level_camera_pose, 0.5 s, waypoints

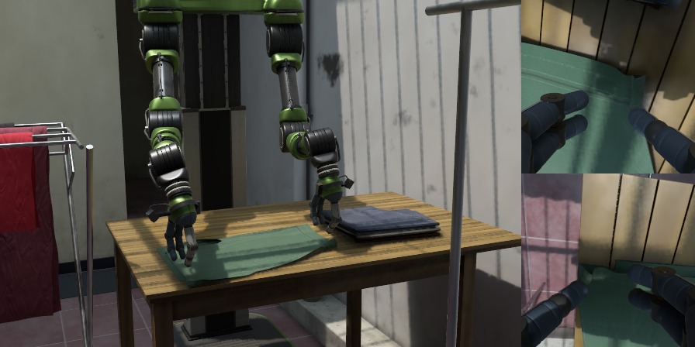R -192 458 1385, -2 100 5, -55 -6 83, 33, tips 0 -26 146, 12 25 146, -12 24 147. L 175 457 1662, -9 97 24, 48 26 -84, 33, tips 0 26 146, 12 -25 147, -12 -25 147. Base. Camera 1328, 0 18 98, 100 1 0
R452614596498600505445494583033t500500500i500500500m500500500 L544614666491597524548526416033t500500500i500500500m500500500 B500500500

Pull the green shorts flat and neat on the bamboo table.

R455615596499600504446496584042t500496500i500505500m500505500 L542614662493598519554520418042t500504500i500495500m500495500
